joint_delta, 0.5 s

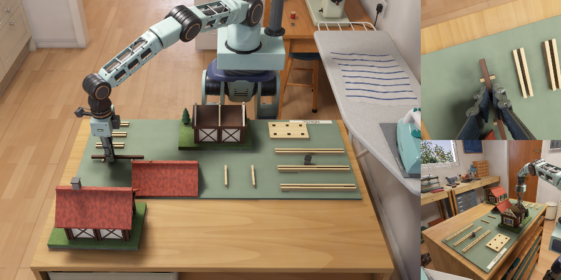R joints 35 72 -20 42 20 69 40, 537 -464 36, -1 -1 -100, -100 -1 1, 9. Torso joints 435. Base. Camera 1638 -92 1069, -75 -2 -66, -2 100 0

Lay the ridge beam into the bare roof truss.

R457388494658493461493491 B500500500
